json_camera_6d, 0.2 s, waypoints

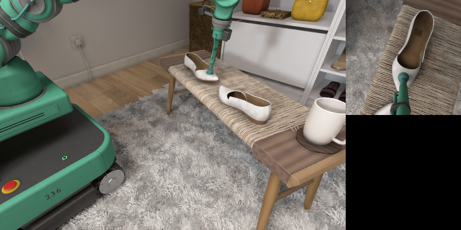R 160 -183 883, -6 69 72, 59 -56 58, 0. Camera 805, -2 -81 -58
{"arm": {"position": [0.160, -0.183, 0.883], "rotation": [-0.804, -0.462, 0.374, 0.591, -0.558, 0.582], "gripper": 0.000}}

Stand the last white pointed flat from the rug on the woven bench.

{"arm": {"position": [0.160, -0.178, 0.886], "rotation": [-0.804, -0.465, 0.371, 0.592, -0.560, 0.580], "gripper": 0.000}}
